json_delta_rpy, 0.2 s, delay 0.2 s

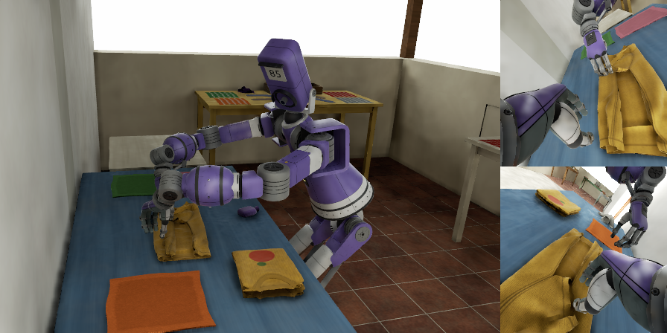R 571 23 846, 0 0 -100, 4 100 0, 34, tips 15 23 124, 21 71 125, 4 71 125, -13 72 122. L 627 243 895, 1 -2 -100, -42 91 -2, 34, tips 15 -22 124, 21 -72 125, 4 -71 125, -12 -72 122. Base. Camera 721 1536 1560, -27 -91 -32, -96 27 5

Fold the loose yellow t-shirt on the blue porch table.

{"right": {"position": {"x": -13.9, "y": 39.7, "z": 13.6}}, "left": {"position": {"x": -2.9, "y": 3.4, "z": -3.5}, "rotation": {"roll": 0.1, "pitch": 0.0, "yaw": -3.2}, "grip": 0.36}}
